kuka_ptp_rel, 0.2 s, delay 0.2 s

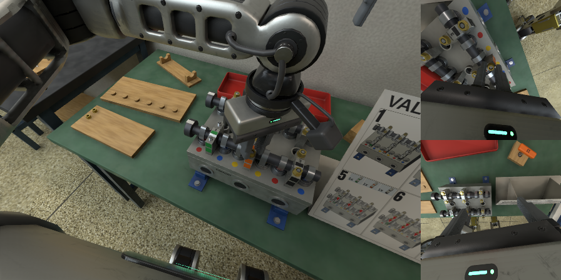R joints 129 33 -109 82 -59 98 -134, 468 -178 359, 0 0 -100, 0 -100 0, 110. L joints 95 15 -90 113 -86 90 133, 323 -9 175, 1 0 -100, -57 82 0, 19. Torso joints 387. Base. Head 14 53. Camera 111 18 471, 58 15 -80, 25 -97 0

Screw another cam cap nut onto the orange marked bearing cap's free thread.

L: PTP_REL {A1 0.00, A2 -0.01, A3 0.01, A4 -0.01, A5 0.00, A6 0.01, A7 0.13}
L: GRIP(8.5)
